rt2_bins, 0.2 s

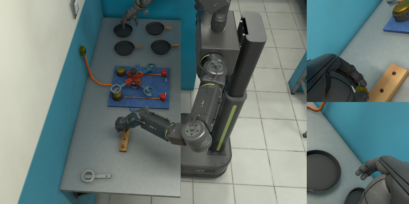R 501 -393 118, 0 0 -100, 97 26 0, 68, tips 13 -1 105, 20 80 105, 5 80 105, -8 34 55, -18 33 50. L 460 317 62, 0 0 -100, -95 31 0, 7, tips 13 -28 104, 20 -47 105, 5 -49 106, -8 -33 50, -18 -33 45. Base. Camera 277 1040 1279, 3 -59 -81, -100 -6 0

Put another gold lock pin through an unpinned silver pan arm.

0 128 128 128 128 128 128 41 128 128 128 128 128 128 128 128 128 128 128 128 128 128 128 130 92 139 128 128 112 255 128 128 128 128 128 128 128 128 128 128 128 127 128 127 127 128 128 128
